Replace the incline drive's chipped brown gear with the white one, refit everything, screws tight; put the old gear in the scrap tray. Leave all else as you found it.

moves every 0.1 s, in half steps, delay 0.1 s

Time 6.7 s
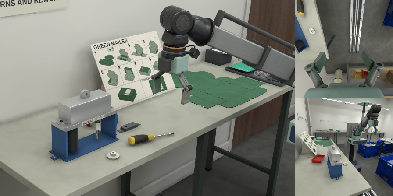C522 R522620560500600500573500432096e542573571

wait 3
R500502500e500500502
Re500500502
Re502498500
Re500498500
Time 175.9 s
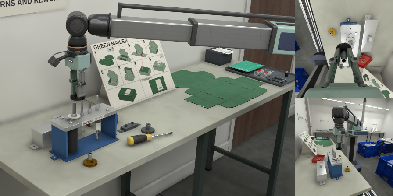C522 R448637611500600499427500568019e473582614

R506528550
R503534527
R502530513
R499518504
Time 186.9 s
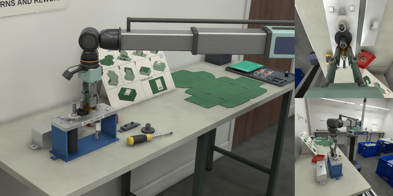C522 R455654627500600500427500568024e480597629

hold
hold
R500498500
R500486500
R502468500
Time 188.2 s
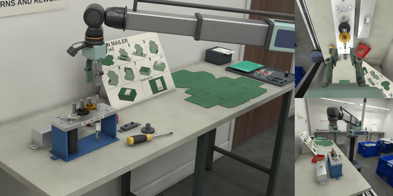C522 R460634630499600500427499568036e485579631

R609592565
R611606565
R611608566
R612610564
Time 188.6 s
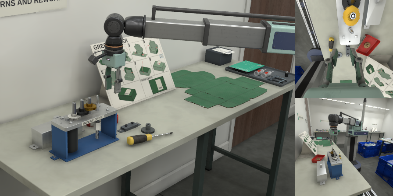C522 R477646641499600500427500568036e502590641

R609610565
R607608565
R600600559
R589588553500500498500
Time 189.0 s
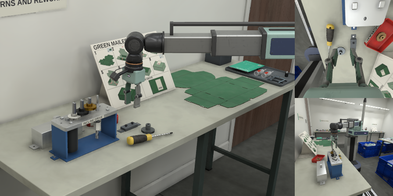C522 R495664651499600500427500568036e520605650

R569568541
R547548528
R527528516
hold
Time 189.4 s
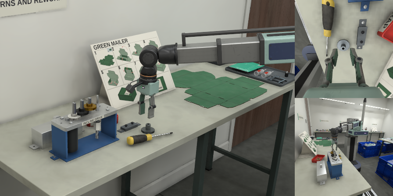C522 R507677658500600500427500568036e532616656

hold
hold
hold
R502520500
R502540502
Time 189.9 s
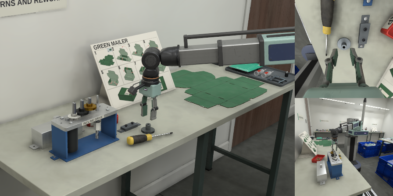C522 R509678659500600500427500568036e533617657

R502556502
R500558502
R500550500
R500538500
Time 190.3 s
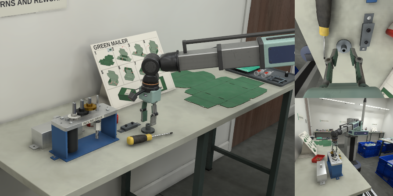C522 R509685660500600500427500568036e533624657

R500522500
R500512500
R500506500
hold
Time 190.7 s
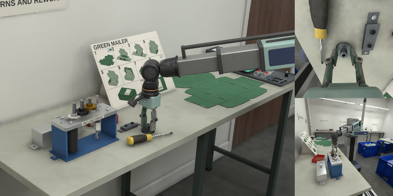C522 R509690660500600500427500568036e533628657

R500500500500500500481
R500500500
hold
hold
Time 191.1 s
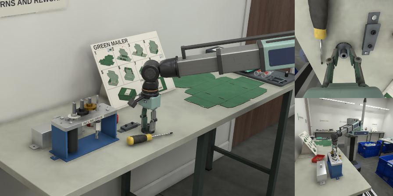C522 R509691660500600500427500568022e533628657

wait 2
R500486500500500500496
R498468500
R495442497
R487420493
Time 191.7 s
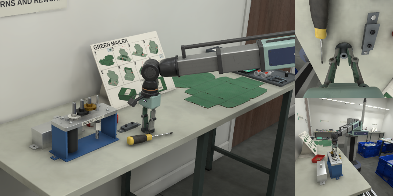C522 R509689660500600500427500568020e533627657

R473396484
R454380474
R432372464
R415372454
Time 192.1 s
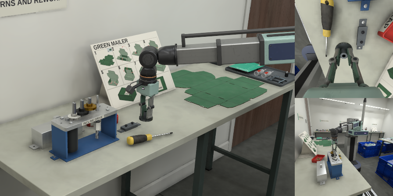C522 R505674658500600500427500568020e530614655

R401378445
R392386441
R388394440
R390400441
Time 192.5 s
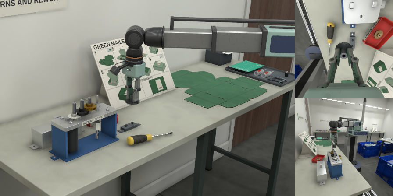C522 R491654650500600500427500568020e515597648

R395410444
R403424446
R412450451
R421474457
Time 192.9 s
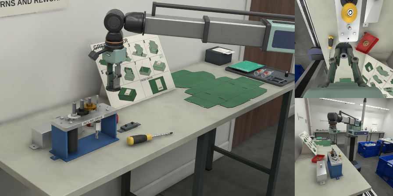C522 R473639641500600500427500568020e498584640

R441506468
R461528480
R482538490
R493532496
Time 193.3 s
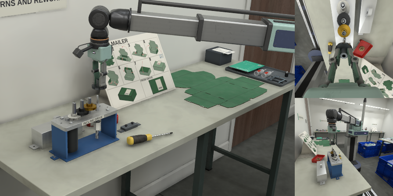C522 R462638635501600500427500568020e487582635

R498520498
hold
hold
R500500500
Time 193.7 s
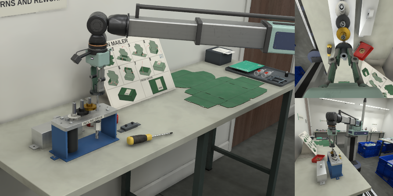C522 R461642634500600500427500568020e486586635

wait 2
R500506500
R500512500
R500518500
R500522500
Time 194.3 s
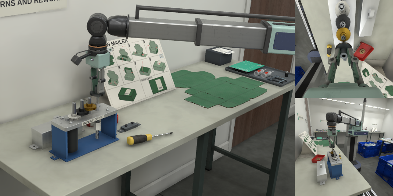C522 R461644634500600500427500568020e486587635

R500526500
R500528500
R500530500
R500528500
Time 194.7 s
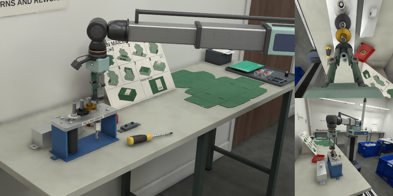C522 R461648634500600500427500568020e486591635

R498524500
R498518500
R498512500
hold
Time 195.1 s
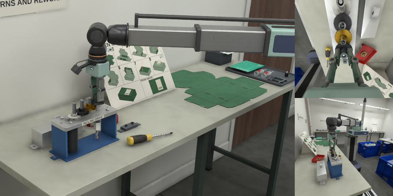C522 R461652634500600500427500568020e486595635

hold
hold
R500502500500500500513
hold
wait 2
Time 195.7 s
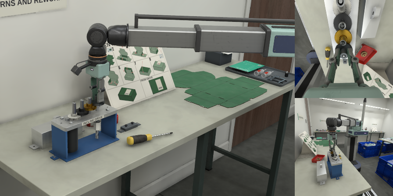C522 R461652634500600500427500568026e486595635

hold
hold
R500492500
R500480500
R500458500
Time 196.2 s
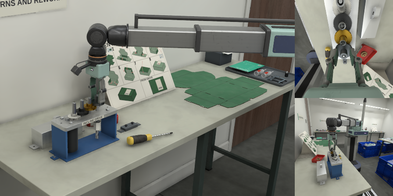C522 R461652634500600500427500568033e486595635

R500436500
R494418501500500500503
R485406501
R465422501
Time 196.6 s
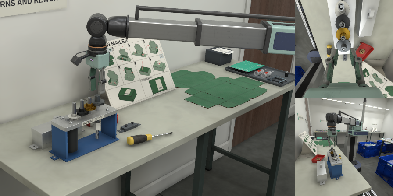C522 R461642634500600500427500568036e486588635

R438456502
R412508502
R391554502
R383588503
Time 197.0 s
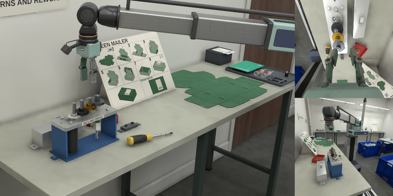C522 R451636634500600500427500568036e478580635

R383606503
R393610505
R407606504
R430590504
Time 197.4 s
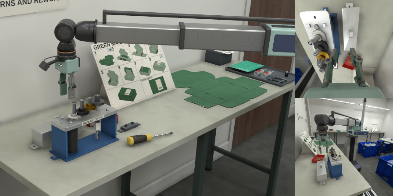C522 R433652635501600500427500568036e459593635

R453570501
R475548501500500502500
hold
hold
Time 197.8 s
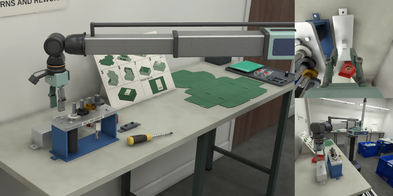C522 R425663635500600500427500568036e450605636

hold
hold
R500520502
R502540502
R502556502
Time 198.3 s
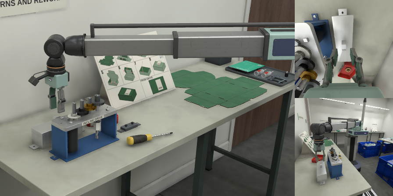C522 R425664635500600500427500568036e450606636

R502560502
R502550500
R500538500
R500524500
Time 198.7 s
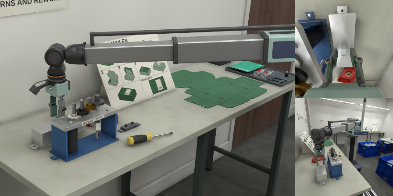C522 R425673636500600500427500568036e450614636

R500514500
hold
hold
R500500500500502500464
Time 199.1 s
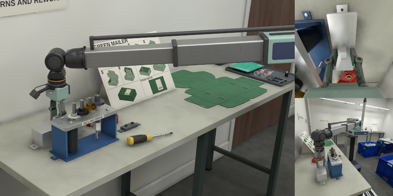C522 R425676636500600500427500568036e450617636

hold
hold
R500500500500500500500
hold
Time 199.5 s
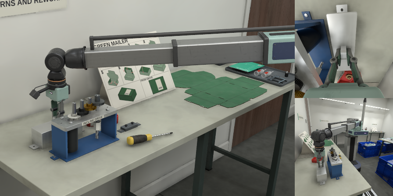C522 R425676636500600500427500569014e450617636

hold
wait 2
R500486500
R500468500
R500440500
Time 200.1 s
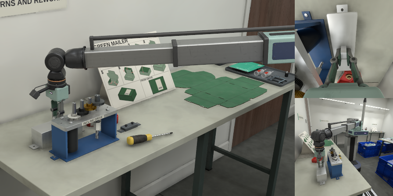C522 R425676636500600500427500569013e450617636

R500412500
R500382500
R500360500
R504342499
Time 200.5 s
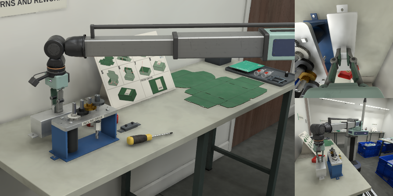C522 R425662636500600500427500569013e450606636

R511336496
R531344486
R554360476
R579392465
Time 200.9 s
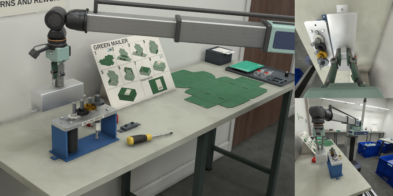C522 R427637635500600500427500569013e452584636

R594424458500498500500
R597456456
R592478460
R576496467
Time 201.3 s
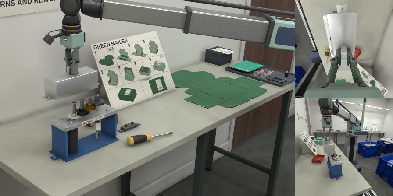C522 R442625628500600500427500568013e465571630

R558508475
R538518483
R520520490
R507516495
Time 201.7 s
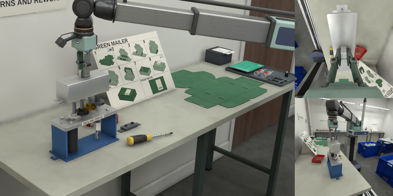C522 R451626624500600500427500568013e476572626

hold
hold
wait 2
R504504503
R505514505
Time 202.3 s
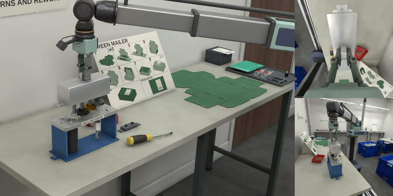C522 R452628624500600500427500568013e476574626

R505530505
R504542503
R502552500
R502554500
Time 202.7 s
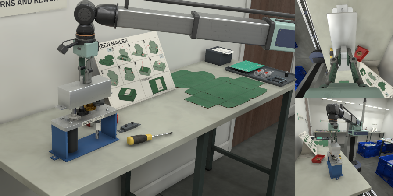C522 R452632624500600500427500568013e477578626

R502550500
R502544500
R500532500
R500524500
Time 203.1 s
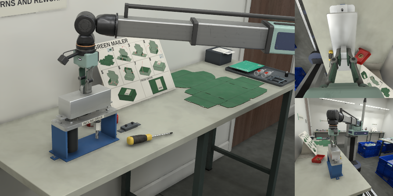C522 R452641624500600500427500568013e477585626

R500516500
R500510500
hold
hold
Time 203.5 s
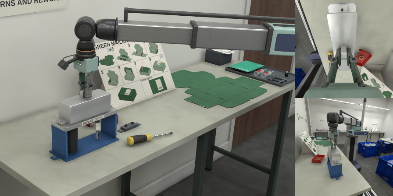C522 R452645624500600500427500568013e477589626

hold
R502502500500502500516
hold
hold
R500500500
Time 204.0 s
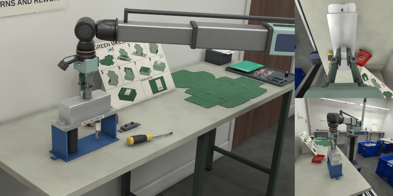C522 R452645624500600500427500568017e477589626

hold
hold
R500492500
R500478500
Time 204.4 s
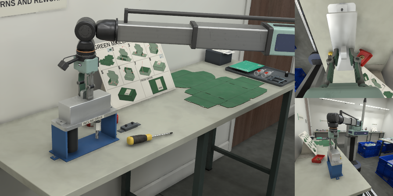C522 R452645624500600500427500569030e477589626

R500456500
R500430500
R504410503500498500495
R510398510
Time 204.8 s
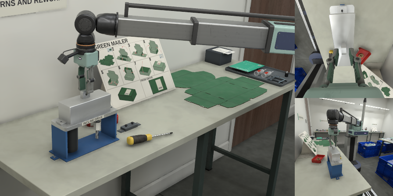C522 R452638624500600500427500569030e477584626

R525418526
R543460548
R562516566
R573566580
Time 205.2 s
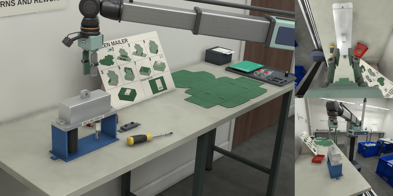C522 R457626629500600500427500568025e480572629

R580598586
R580618588
R580622588
R580626588
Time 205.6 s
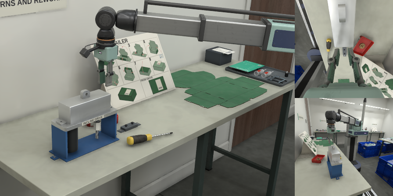C522 R469641643500600500427500568025e493583641

R580624586
R579622583
R574618576
R566612568
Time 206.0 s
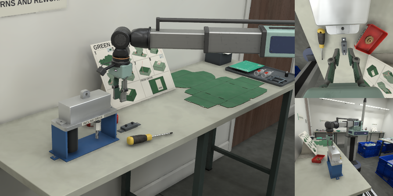C522 R482662656500600500427500568025e505601653

R554604556
R542596545
R529586530
R517574518
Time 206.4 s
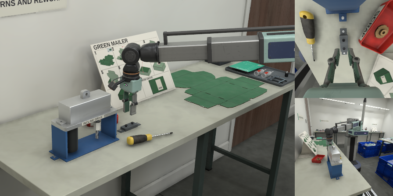C522 R491678665500600500427500568025e515616662

R506560509
R503546505
R500530502
R500518500
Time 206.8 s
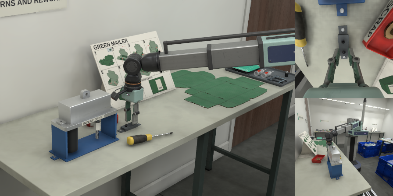C522 R492688667500600500427500568025e516626664

R500508500500500500475
hold
hold
hold
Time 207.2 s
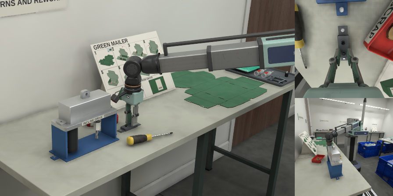C522 R492690667500600500427500568011e516628664

hold
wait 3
R500484500
R500468500
R500440500
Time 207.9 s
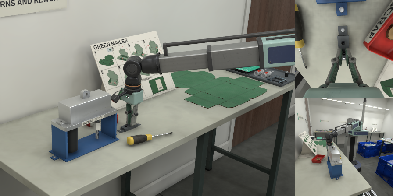C522 R492689667500600500427500568009e516628664

R500418500
R500388500
R500364498
R497346495
